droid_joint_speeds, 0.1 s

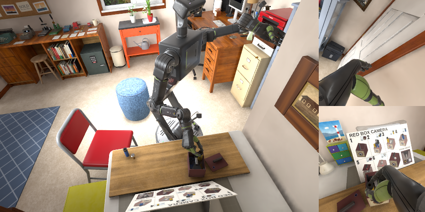R joints -10 13 23 124 -5 -69 81, 421 -444 133, 67 10 -73, 16 -99 1, 7, tips 19 32 124, 16 64 125, 6 45 62, -10 43 56, -22 42 51. L joints 98 46 -65 122 -136 86 -20, 537 127 553, 73 -65 -20, -60 -75 26, 96, tips 15 12 123, 21 -106 124, 4 -106 125, -13 -107 122, -28 -104 102. Torso joints 463. Base. Camera 579 -901 939, -48 53 -69, 79 61 -8

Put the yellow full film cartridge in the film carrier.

[-0.04, -0.01, -0.04, -0.06, -0.05, 0.09, 0.06, 1.00, 0.000, 0.000, 0.000, 0.000, 0.000, 0.000, 0.000, 0.000, 0.000, 0.000, 0.000, 0.000, 0.000, 0.000, 0.000, 0.00, 0.00, 0.00, -0.01, 0.00, 0.00, 0.00, 0.00, 0.000, 0.000, 0.000, 0.000, 0.000, 0.000, 0.000, 0.000, 0.000, 0.000, 0.000, 0.000, 0.000, 0.000, 0.000, -0.001, 0.000, 0.000, 0.00]
